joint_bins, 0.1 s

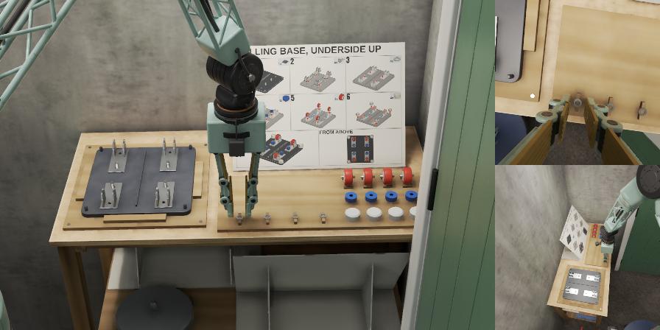R joints 51 43 116 0 21 -51, 465 -528 55, 0 0 -100, 1 -100 0, 26. Torso joints 145. Base. Camera -916 -568 1145, 81 1 -58, 0 -100 -2

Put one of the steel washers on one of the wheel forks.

128 129 128 128 126 128 38 128 128 128 128
